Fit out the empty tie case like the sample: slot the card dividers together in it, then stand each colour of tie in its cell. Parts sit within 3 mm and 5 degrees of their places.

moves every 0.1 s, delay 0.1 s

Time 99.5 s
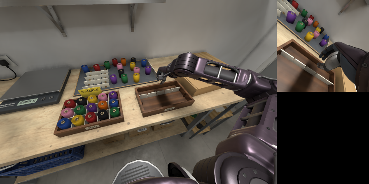C548 R530582347499599513477488596016t512525605i520553605m505553605r491534556l482532550e598552293

B500498502
B498493508
B497486516
B495478524
B494470532
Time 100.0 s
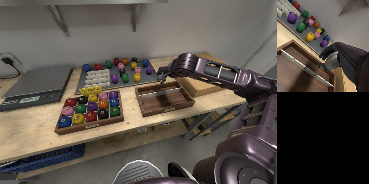C548 R531582348499599513477488596016t512525605i520553605m505553605r491534556l482532550e599552293

B493463540
B492458546
B491453551
B491448557
B491445561
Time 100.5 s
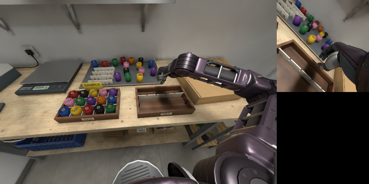C548 R531582348499599513477488596016t512525605i520553605m505553605r491534556l482532550e598552291

B490442564
B490440566
B490440566
B490440566
B490441565
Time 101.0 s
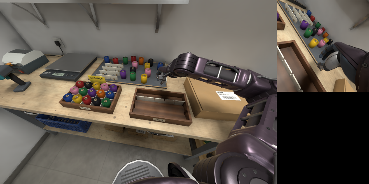C548 R530582348499599513477487596016t512525605i520553605m505553605r491534556l482532550e597552290

B490443562
B491445559
B492451554
B492456549
B492462543
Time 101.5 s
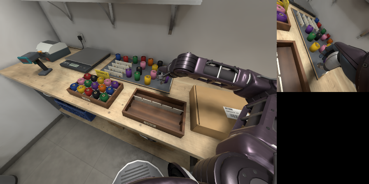C548 R530582347499599513477487596016t512525605i520553605m505553605r491534556l482532550e596552291

B493467536
B495474528
B497482520
B498489512
hold
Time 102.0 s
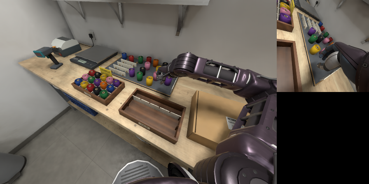C548 R530582347499599513477487596016t512525605i520553605m505553605r491534556l482532550e597552292

hold
hold
hold
hold
R506500505500496500500
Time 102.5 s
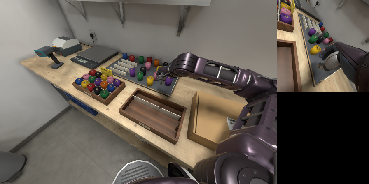C548 R530582347499599513477488596016t512525605i520553605m505553605r491534556l482532550e598552293

R512501511500492500500
R520503517499487500500
R527504523499483500500
R530503526499481500500
R530503526499481500500
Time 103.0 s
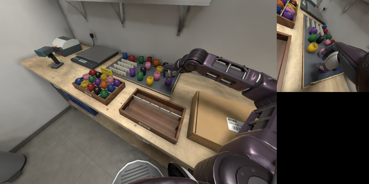C548 R541584356496599510456489589016t512525605i520553605m505553605r491534556l482532550e602553287

R530504526499481500500
R530504526500481499500
R530503527500481499500
R529503526500481499500
R529506525500481499500
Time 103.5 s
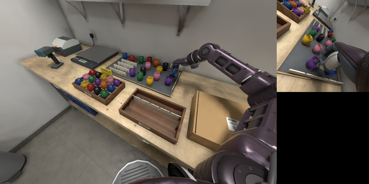C548 R557586371493600506428491569016t512525605i520553605m505553605r491534556l482532550e600554290

R527510523500483499500
R519517516500488500500
R510521509500493499500
R504516503
R501510500
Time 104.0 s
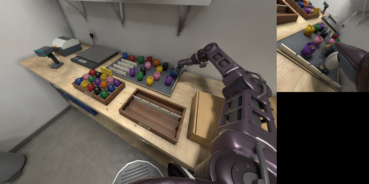C548 R568593379492600504414491551016t512525605i520553605m505553605r491534556l482532550e589557302

R501506499
R500503499500500500500
hold
hold
hold
hold
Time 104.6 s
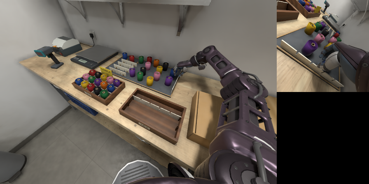C548 R568596380492600504414491550016t512525605i520553605m505553605r491534556l482532550e588558303

hold
R499499498
hold
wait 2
R502504498
R504510496
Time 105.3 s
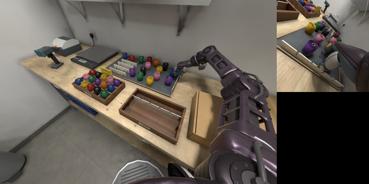C548 R568597380492600504414491550016t512525605i520553605m505553605r491534556l482532550e588558303

R504514496e503502496
R502515498501500500500
R500513499
R498512499
R498507499
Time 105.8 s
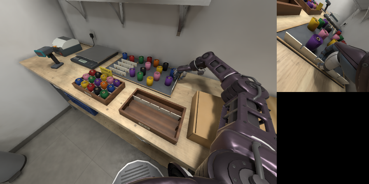C548 R570604379492600505414491550016t512525605i520553605m505553605r491534556l482532550e589560302

hold
hold
Rt500506500i500496500m500495500
hold
Rt500506500i500495500m500495500
Rt500505500i500495500m500495500
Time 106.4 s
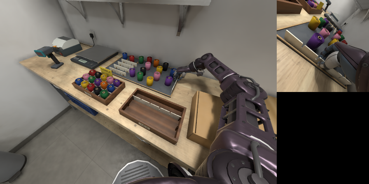C548 R570606379492600505414491550007t512530605i520550605m505549605r491534556l482532550e589561302

Rt500505500i500495500m500495500
Rt500505500i500495500m500495500
Rt501507498i500497499m500498499
Rt502519491i498492496m500492495r500500498l501501498
Rt504530483i497487493m499487491
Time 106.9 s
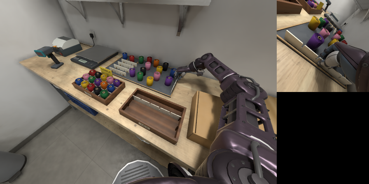C548 R570605379492600505414491550000t513534605i520545606m505545606r491534556l482532550e589561302

Rt505532481i496485492m499485490r500500497l501500498
Ri495485493m498484491l500500498
Rm498484491r500500498
R500498498r500500498l500500498
R500490498r500500498l501501498
R499481499
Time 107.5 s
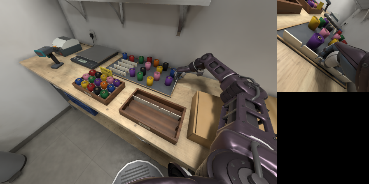C548 R570605379492600505414491550000t513535604i524544605m506545605r492534552l482533546e589561302

R499470499r500500498l500501498
R499464499
R499461499
R499462498t505532481i493486493m498484490r500501498l500501499
R499469498
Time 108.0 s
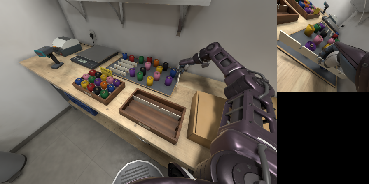C548 R570590379492600505414491550000t513535604i523543605m506545605r492534549l482534544e589555302

R499478499
R499488499e498489501
R499495499
Rt506531482i499483491m499485491r500501499
hold
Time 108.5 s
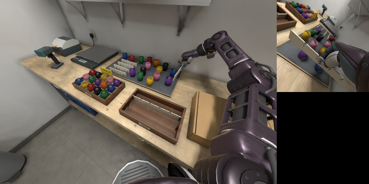C548 R570580379492600505414491550000t512536604i517546605m505544605r492535548l482535543e588550303

R499500499
B501503497
B502509493
B502515488
B503521484
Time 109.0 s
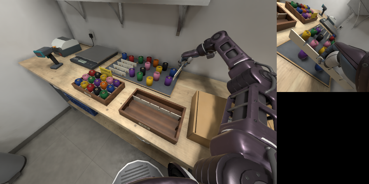C548 R569580379492600505414491550000t513536604i518546605m505544605r492536547l482535543e587550303

B505527478
B507532474
Rt504531482r500501500 B508537469
B508542465
B509547461
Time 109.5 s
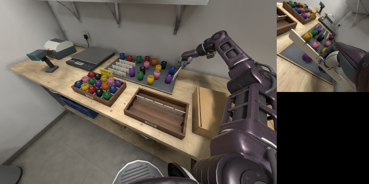C548 R569580379492600505414491550000t513536604i518546605m505544605r492536547l482535543e588550303

B510552458
B512556455
B513559452
B514562449
B514565447
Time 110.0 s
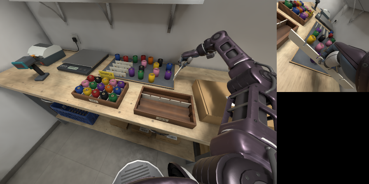C548 R570580379492600505414491550000t512536604i518546605m505544605r492536547l482535543e588550303

B514568445
B515569443
B516571442
B516572441
B516571441
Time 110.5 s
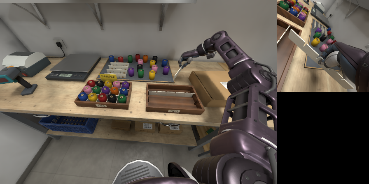C548 R570580379492600505414491550000t512536604i518546605m505544605r492536547l482535543e588550303

B516571441
B516570442
B515570443
B515568445
Rt504530483 B514565446
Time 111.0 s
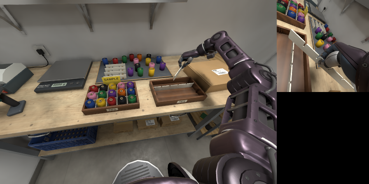C548 R570580379492600505414491550000t512536604i518546605m505544605r492536547l482535543e588550303

B514562449
B513559452
B512556455
B510551457
B509547461
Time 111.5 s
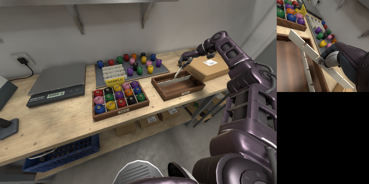C548 R570580379492600505414491550000t512535604i518546605m505544605r492536547l482535543e588550303

B508542466
B508538470
B507532474
B505526478
B503520483
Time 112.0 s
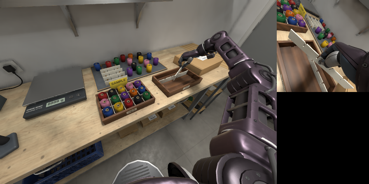C548 R570580379492600505414491550000t512535604i518546605m505544605r492536547l482535543e588550302

B502514488
Rt503530483i498484492 B502509493
hold
Ri497486493
Ri495491496m498483489
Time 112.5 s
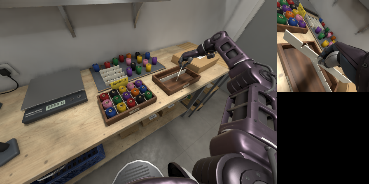C548 R570580379492600505414491550000t512535604i522544605m505545605r492536547l482535543e589550303

hold
Ri496489495
Ri497487494
hold
hold
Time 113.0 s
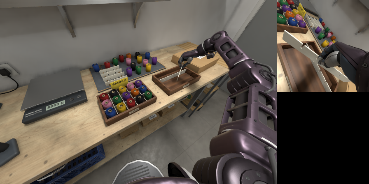C548 R570580379492600505414491550000t512535604i521544605m506545605r492536547l482535543e588550303

R500500499500504500500t504530483i495490496
R500502498500508500500
R500504497500512500500
R501505497500516500500t505530483i496488494
R501505498500518500500
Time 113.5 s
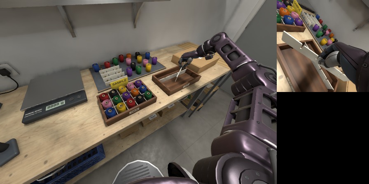C548 R570581379493600505420491559000t512535604i521545605m506545605r492536547l482535543e592551300

R501505498500518500500
R501507498500517500500
R501510497500516500500
R500514498500513500500
R500518498501508500500
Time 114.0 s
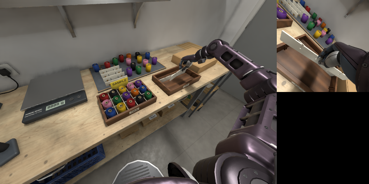C548 R571586378495600507443492582000t512535604i523544605m506545605r492536547l482535543e598552292

R499515499500504500500
R499510499
R499506499
R499503499
Rt506531482
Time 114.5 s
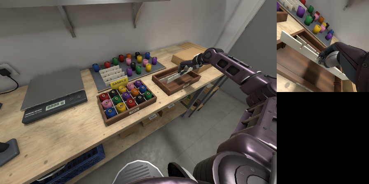C548 R571593378495600507450492586000t512535604i523544605m506545605r492536547l482535543e599554291

hold
hold
R499499499501502499500
R499500499502505499500
R499500499503507499500i494487494
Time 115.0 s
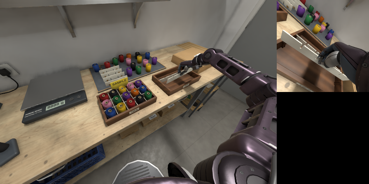C548 R571593378496600508451491587000t513535604i523544605m506545605r492536547l482535543e600554291

R498500499502506500500
R498502499501503500500
R499504499
hold
hold
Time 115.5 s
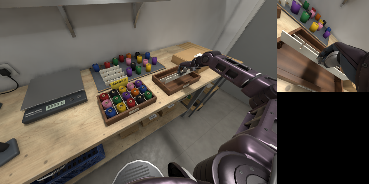C548 R571594378497599511458489590000t513535604i523544605m506545605r492536547l482535543e601554289

hold
R500500500501500499500
R500500500502500498500
R500503500501500498500
R499505499501500498500t507531482i493486493
R498505499
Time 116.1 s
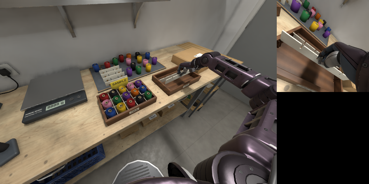C548 R572595379499599512457489590000t513535604i523544605m506545605r492536547l482535543e601555289

R497504498
R497502498500500499500
R497501498
R498502499500500501500
R499503499499500502500
